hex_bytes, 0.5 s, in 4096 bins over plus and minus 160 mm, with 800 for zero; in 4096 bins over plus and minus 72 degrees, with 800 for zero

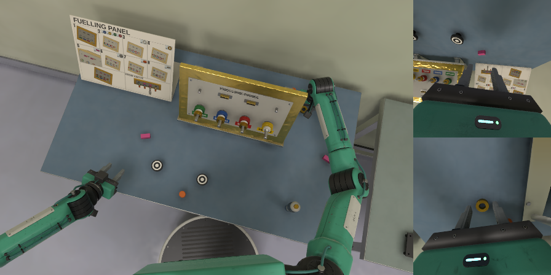R 421 1296 480, 1 100 -2, -97 1 25, 49. L -336 1163 191, 30 71 64, -90 -1 43, 44. Base. Camera 1324, 0 97 26, 100 0 0

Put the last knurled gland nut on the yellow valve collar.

8077FF88B8008008008DE8047FA7FF8008008009A6800800800
